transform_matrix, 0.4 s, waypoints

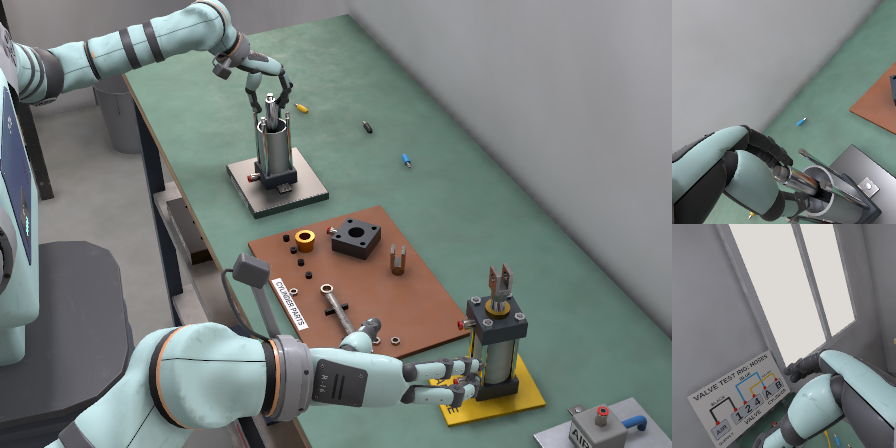R 411 -418 491, 72 57 -39, 63 -77 4, 81, tips 13 -10 103, 18 89 104, 3 90 105. L 445 514 182, 1 0 -100, -99 -15 -1, 31, tips 13 -17 105, 18 -61 105, 3 -61 105. Base. Camera 219 -938 1066, 18 76 -62, 97 -25 -3
right matrix: 0.277 0.632 0.724 0.411 0.275 -0.774 0.570 -0.418 0.921 0.041 -0.388 0.491; gripper: 0.081; thumb: 0.013 -0.010 0.103; index: 0.018 0.089 0.104; middle: 0.003 0.090 0.105
left matrix: 0.154 -0.988 0.014 0.445 -0.988 -0.154 -0.003 0.514 0.005 -0.013 -1.000 0.182; gripper: 0.031; thumb: 0.013 -0.017 0.105; index: 0.018 -0.061 0.105; middle: 0.003 -0.061 0.105
base: 0.000 0.000 0.000

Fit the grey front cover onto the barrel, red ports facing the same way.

left matrix: 0.154 -0.988 0.013 0.444 -0.988 -0.154 -0.004 0.514 0.006 -0.013 -1.000 0.189; gripper: 0.037; thumb: 0.013 -0.012 0.105; index: 0.018 -0.066 0.105; middle: 0.003 -0.067 0.105
